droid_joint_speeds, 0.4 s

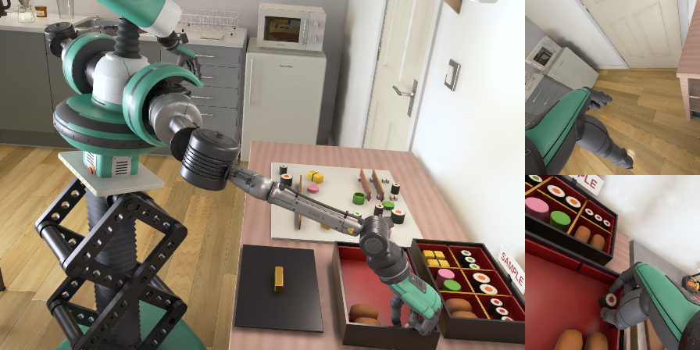R joints 95 110 -107 59 98 -39 3, 212 -847 36, 0 2 -100, 58 -82 -2, 17, tips 15 24 125, 15 69 126, 6 43 70, -10 41 63, -22 40 57. L joints 65 96 -42 132 75 -75 50, 423 339 211, 0 0 -100, -98 -18 0, 96, tips 15 12 123, 21 -106 124, 4 -106 125, -13 -107 122, -28 -104 102. Torso joints 252. Base. Camera -503 -1208 689, 59 69 -43, 78 -62 7

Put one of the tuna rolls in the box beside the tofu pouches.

[-0.06, 0.05, 0.20, 0.06, -0.10, -0.13, 0.04, 0.82, 0.000, 0.000, 0.000, 0.000, 0.000, 0.000, 0.000, 0.000, 0.004, 0.000, 0.000, 0.007, -0.001, 0.000, 0.002, 0.00, 0.01, 0.00, 0.00, 0.00, 0.01, 0.00, 0.00, 0.000, 0.000, 0.000, 0.000, 0.000, 0.000, 0.000, 0.000, 0.000, 0.000, 0.000, 0.000, 0.000, 0.000, 0.000, 0.000, 0.000, 0.000, 0.000]
